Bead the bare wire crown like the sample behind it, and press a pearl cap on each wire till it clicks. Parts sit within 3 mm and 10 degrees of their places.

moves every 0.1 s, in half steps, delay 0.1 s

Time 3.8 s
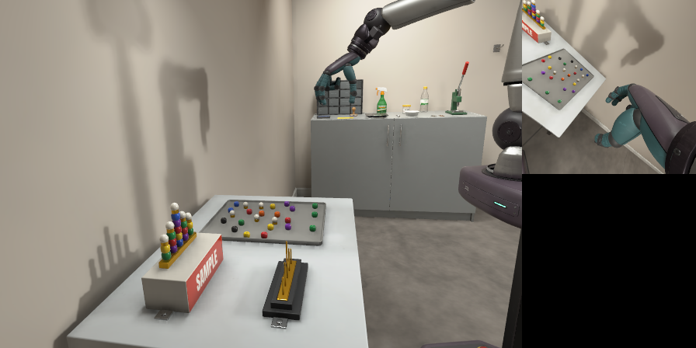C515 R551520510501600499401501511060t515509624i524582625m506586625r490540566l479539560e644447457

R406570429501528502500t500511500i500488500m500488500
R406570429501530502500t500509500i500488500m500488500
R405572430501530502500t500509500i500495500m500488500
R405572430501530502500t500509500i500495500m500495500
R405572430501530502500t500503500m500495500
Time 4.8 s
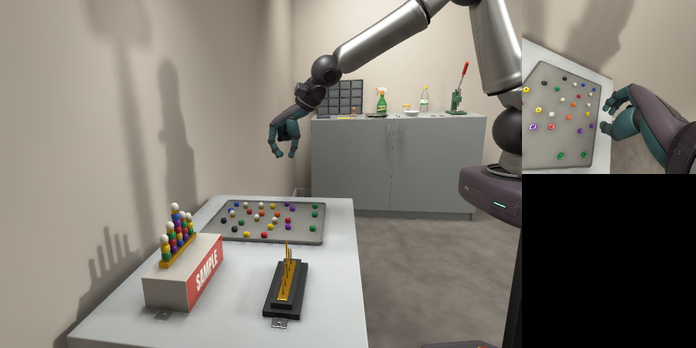C515 R511551481501600500414500551016t515531624i524562625m506563625r490540565l478539559e612455457

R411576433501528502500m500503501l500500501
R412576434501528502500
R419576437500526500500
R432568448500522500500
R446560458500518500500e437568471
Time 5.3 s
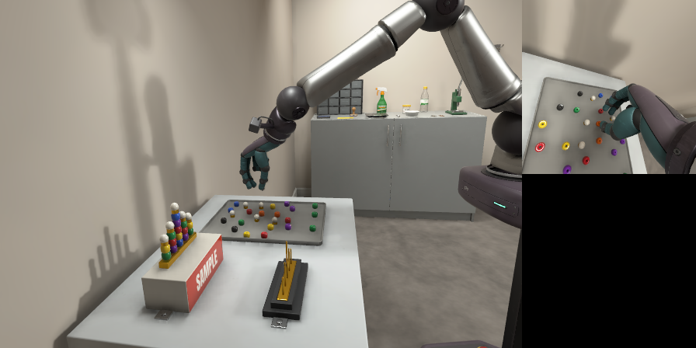C515 R492567466500600500426500568019t515530624i524564626m506564625r490540566l478539560e590470444

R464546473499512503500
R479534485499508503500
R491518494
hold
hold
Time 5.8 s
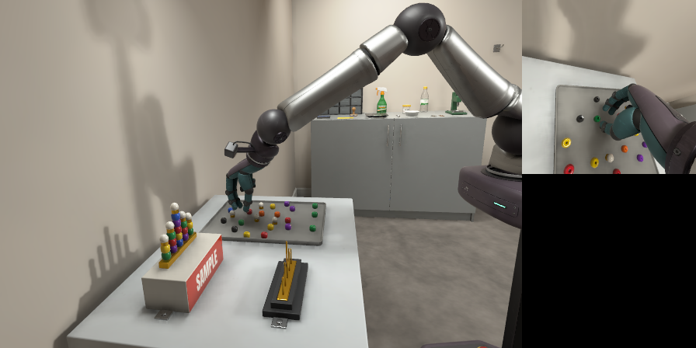C515 R483578460500600500433500574019t515530624i524564626m506564625r490540566l478539560e580480440

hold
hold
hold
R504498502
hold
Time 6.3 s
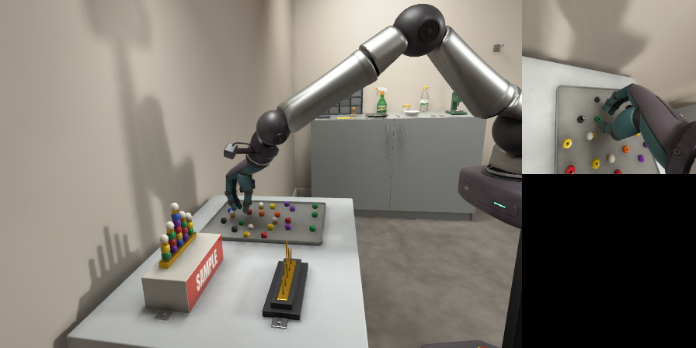C515 R483578460500600500433500574019t515530624i524564626m506564625r490540566l478539560e580480440

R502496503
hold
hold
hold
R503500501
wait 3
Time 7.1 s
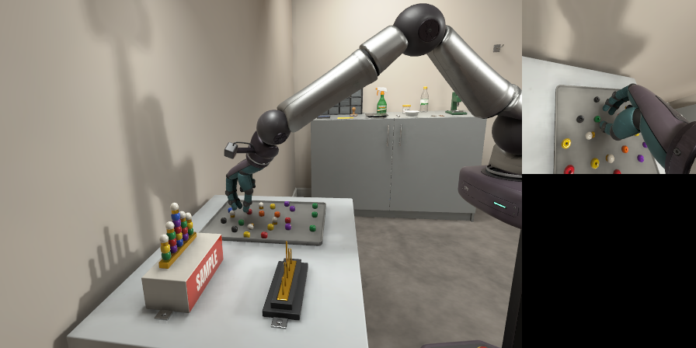C515 R483578460500600500433500574019t515530624i524564626m506564625r490540566l478539560e580480440

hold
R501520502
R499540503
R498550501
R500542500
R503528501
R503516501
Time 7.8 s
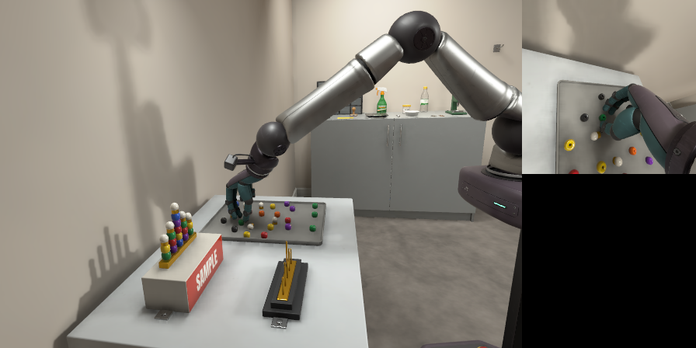C515 R483585460500600500433500574019t515530624i524564626m506564625r490540566l478539560e578484438

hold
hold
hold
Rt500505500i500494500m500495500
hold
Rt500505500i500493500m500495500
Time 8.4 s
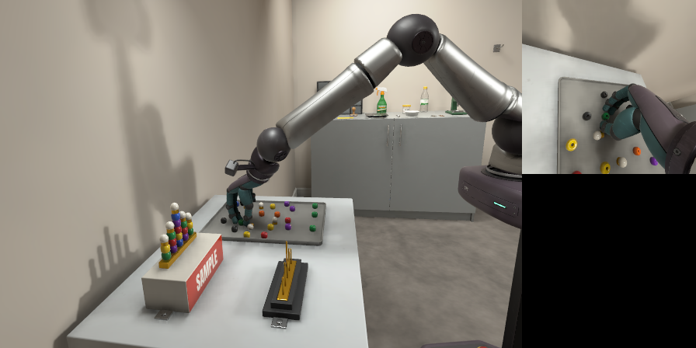C515 R483587460500600500433500574018t515530624i524563626m506563625r490540566l478539560e577485438

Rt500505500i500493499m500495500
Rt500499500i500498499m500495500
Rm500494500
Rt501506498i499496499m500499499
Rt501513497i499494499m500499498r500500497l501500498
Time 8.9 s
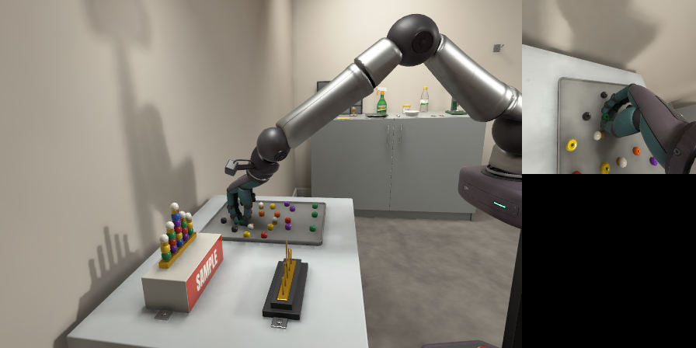C515 R483587460500600500433500574009t515532625i524557625m506555626r490540566l478539560e577485438

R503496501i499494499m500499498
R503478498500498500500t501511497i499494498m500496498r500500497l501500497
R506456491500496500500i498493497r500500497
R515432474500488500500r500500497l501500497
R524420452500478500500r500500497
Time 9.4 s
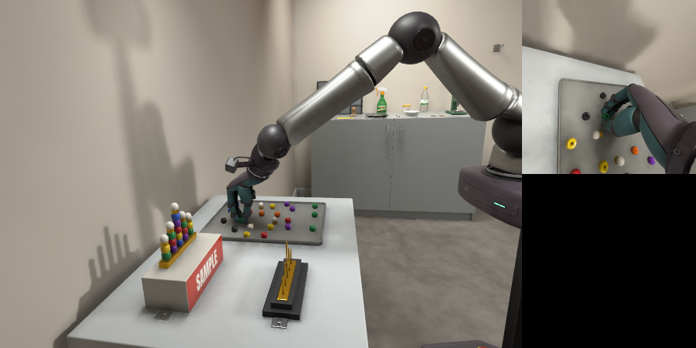C515 R483583459500600500432500573007t515535625i524557626m507557625r490540562l479539556e580481438

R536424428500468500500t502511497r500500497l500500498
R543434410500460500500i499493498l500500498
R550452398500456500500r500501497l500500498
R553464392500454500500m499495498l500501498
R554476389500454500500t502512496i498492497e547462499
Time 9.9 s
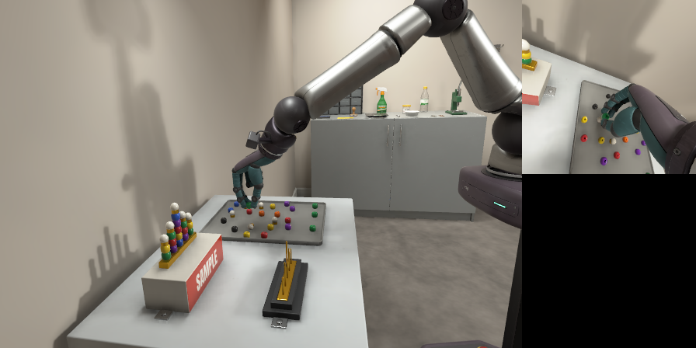C515 R490569444499600500417499556007t515535625i524557626m507557625r490540559l479539553e590470437

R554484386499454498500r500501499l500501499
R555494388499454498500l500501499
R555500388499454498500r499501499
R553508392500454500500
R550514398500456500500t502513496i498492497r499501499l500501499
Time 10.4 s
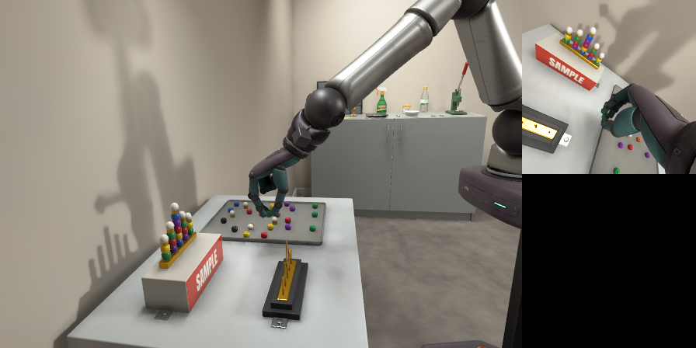C515 R502567420500600500403500524006t515535624i524556626m506556625r490542557l478541551e599463436

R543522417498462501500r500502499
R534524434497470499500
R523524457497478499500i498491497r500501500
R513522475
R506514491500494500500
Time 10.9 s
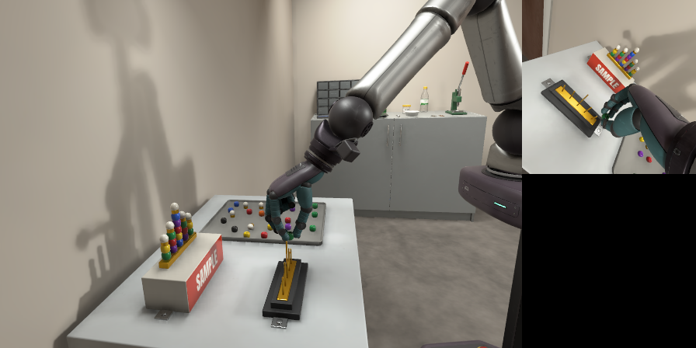C515 R511571401500600500400500496006t515535624i524556626m506557625r490543556l478542550e600463433

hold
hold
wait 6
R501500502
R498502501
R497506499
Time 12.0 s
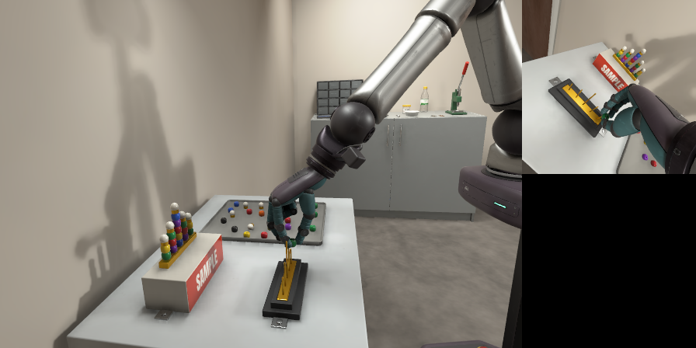C515 R511573400500600500400500495006t515535624i524556626m506557625r490543556l478542550e600464432

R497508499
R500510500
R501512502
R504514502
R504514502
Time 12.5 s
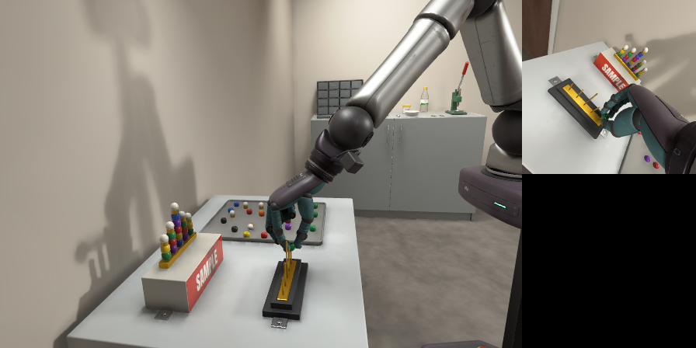C515 R510575400500600500400500495006t515535624i524556626m506557625r490543556l478542550e599465431

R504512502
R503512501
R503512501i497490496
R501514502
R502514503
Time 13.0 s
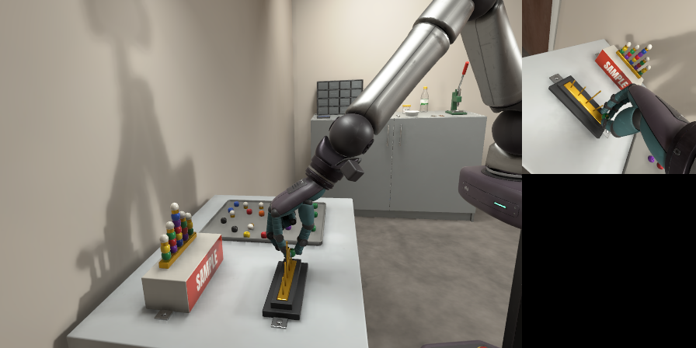C515 R511578400500600500400500495006t515535624i524556626m506557625r490543556l478542550e598466429

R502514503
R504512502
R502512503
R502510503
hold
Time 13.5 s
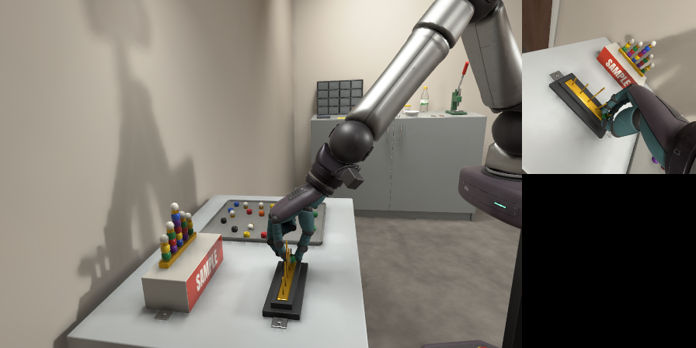C515 R510581400500600500400500495006t514535624i524556626m506557625r490543556l478542550e597467427

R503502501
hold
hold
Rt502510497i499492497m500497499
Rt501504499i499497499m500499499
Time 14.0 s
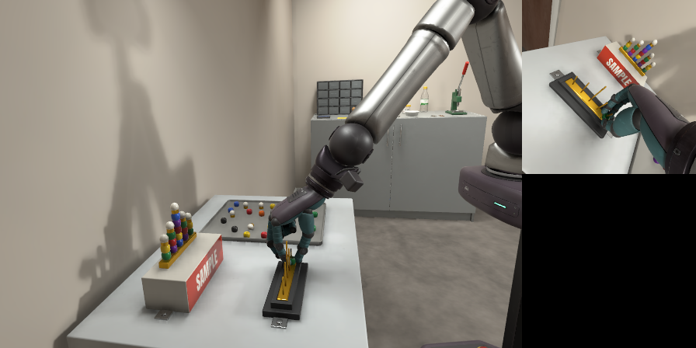C515 R510582400500600500400500495006t514535624i523556626m506557625r490543556l478542550e597468426

Rt500499500i500501500m500501500
Rt500497500i499503500m500503500
Rt500495500i500505500m500505500
Rt501494500i500508500m500507500r500500503l500499501
Rt501497500i500508500r500498506l501498505
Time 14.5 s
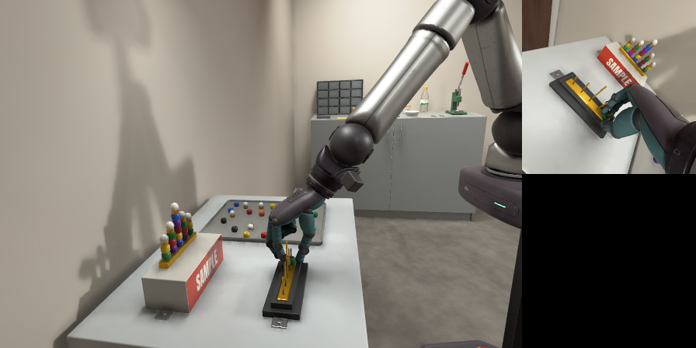C515 R511582400500600500400500495014t514531625i523559625m506561625r490543556l478542550e597468426

Ri500507500m500502500r500496505l501497505
R501496502t500501500i500502500r500498505l501499506
R501482502i500499500m501499500r500501503l500500503
R502464503i500498500r500501503l500500503
R502456511500508500500i500498500r500500502
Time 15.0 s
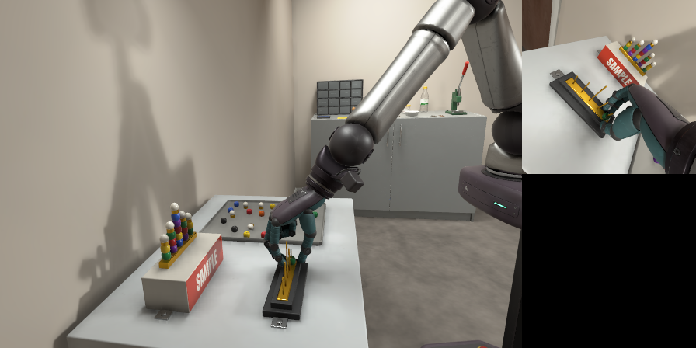C515 R511582400500600500400500495021t515529625i523566625m506564625r490541563l478540557e597467427

R503456524500520500500
R504466552500532500500r500499501l501500501
R506470581500540500500e523482507
R506480609500546500500e519484512
R506486623500546500500
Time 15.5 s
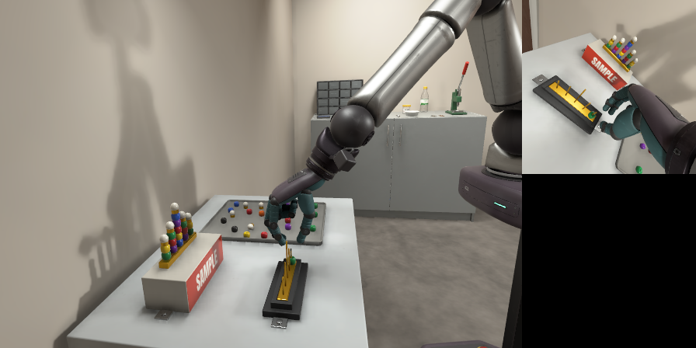C515 R511574407500600500401500510019t515530625i523564625m507564625r490540566l479539559e602463429

R507496630500548500500
R507500630500548500500
R509508624500548500500
R507514618500546500500
R506522600501546502500
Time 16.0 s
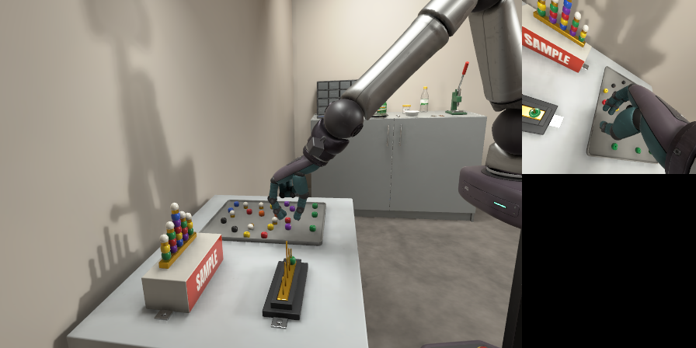C515 R512573436500600499412500548019t515530625i523564625m507564625r490540566l479539559e603462432

R506526581501546502500
R504526552503536501500
R503522531502524499500
R502514515500512500500
hold
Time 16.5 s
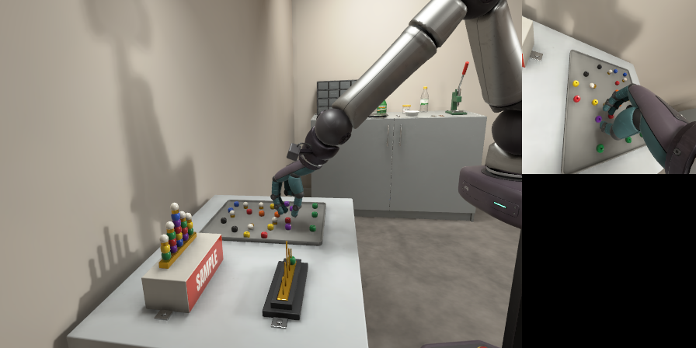C515 R513578450500600500427500569019t515530625i523564625m507564625r490540566l479539559e599465429

hold
hold
R500516500
R500532500
R500542500
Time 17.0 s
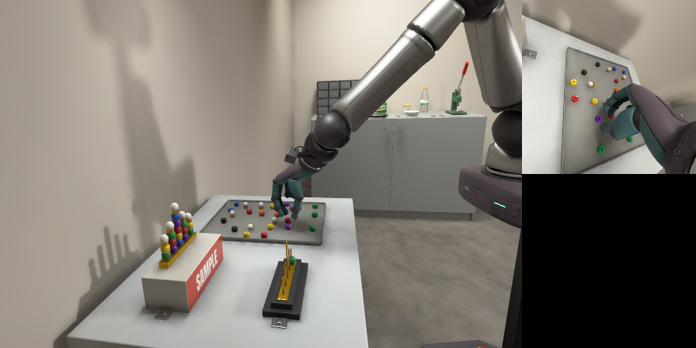C515 R513580451500600500429500571019t515530625i523564625m507564625r490540566l479539559e598466428

R502536499e478520490
R503526501e485514495
R503516501
hold
hold
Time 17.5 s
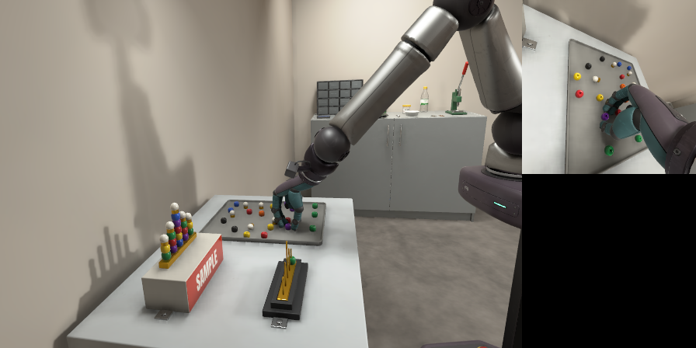C515 R513587450500600500429500571019t515530625i523564625m507564625r490540566l479539559e594470425

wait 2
Rt500505500i500495500m500495500
hold
Rt500506500i500494500m500495500
Rt500507500i500494500m500494500
Rt501508499i500494500m500495500
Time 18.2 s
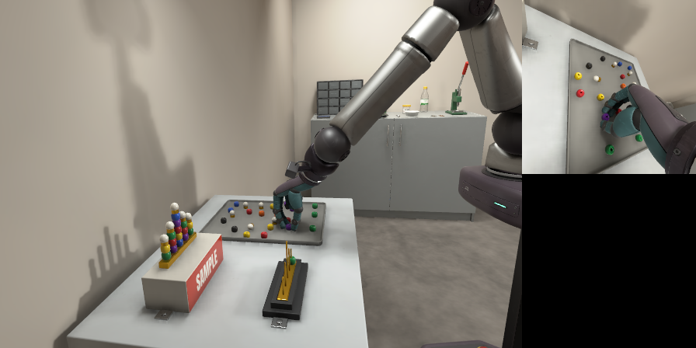C515 R513587450500600500429500570012t514532625i524559626m507558625r490540566l479539559e594470426

Rt501504499m500494500
Rt501509497i500497498m499498498
Rt501514496i499496498m499496497r500500498l500500498
R503498501500498500500t502519494i499495497m499495496r500500497
R500484488500490500500l501500497
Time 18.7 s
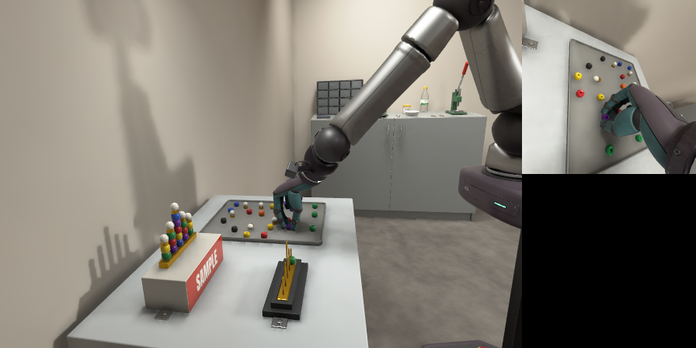C515 R513587450500600500429500570007t515534625i524555625m506556625r490540565l479539558e594470426

R499466468500480500500t501516495i498494498m500494497r500500497
R498448436500468500500t501514496i498493498m500493497r500500497l501501498
R497440408500460500500l500500498
R495442385500456500500i498492497r500500497l500500498
R493446375500454500500
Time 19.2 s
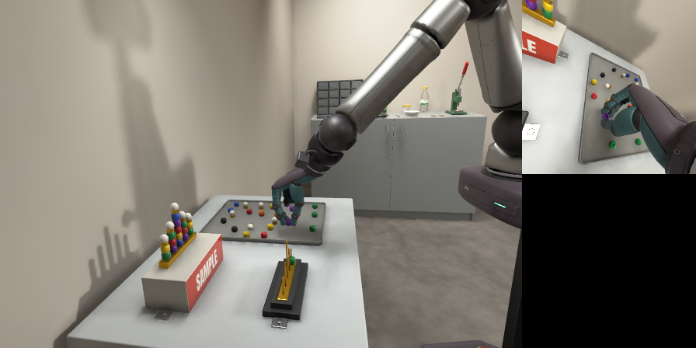C515 R512579438500600500417500555006t515535625i524556626m506557625r490540561l479540555e599466428

R494452372500454500500t501514495r500501497l500501498
R494456372500452500500
R494464372498452501500
R494470377498452501500r500501498l500501498
R495482393498454501500
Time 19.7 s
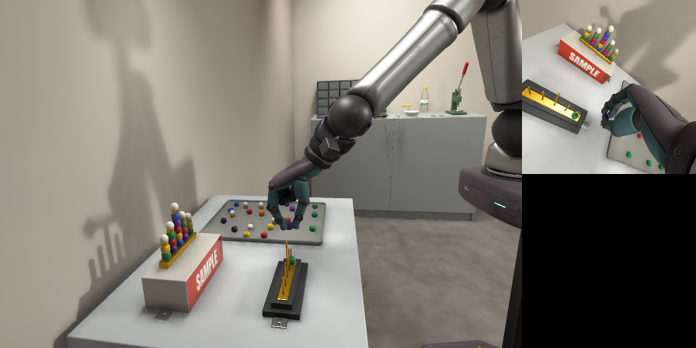C515 R510569410500600500403500523006t515535625i524556625m506557625r490541558l479540552e604462428

R496492411500456500500
R498504440500466500500r499502499
R498512463498478501500
R502512485498488501500
hold
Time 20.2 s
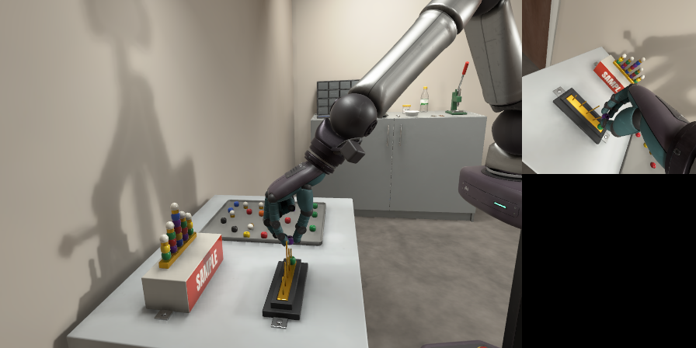C515 R509569394500600501400500496006t515535625i524556625m506557625r490543556l478541551e601464429

hold
hold
hold
R499502503
R499508503
R499510503
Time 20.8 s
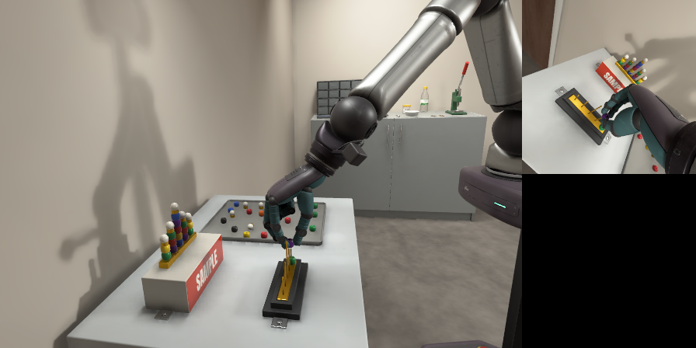C515 R509570394499600500400500495006t515535625i524556625m506556625r490543556l478541551e600464429

R501510502
R501508502
R501508502
Rt500514496
hold
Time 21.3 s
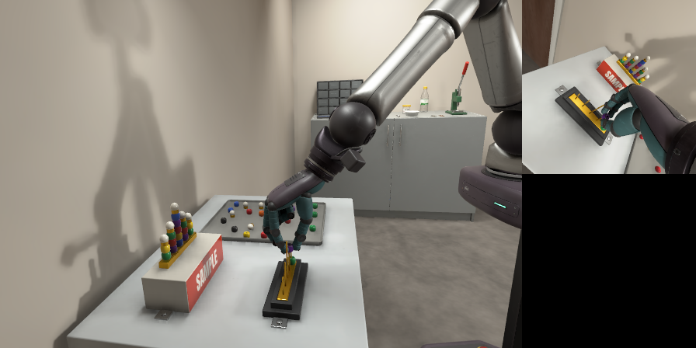C515 R509573394500600500400500495006t515535625i524556626m506556625r490543556l478541551e599465428

hold
R503514501e491506501
R503528501e486514492
R504542502e482518483
R502542503e485520476
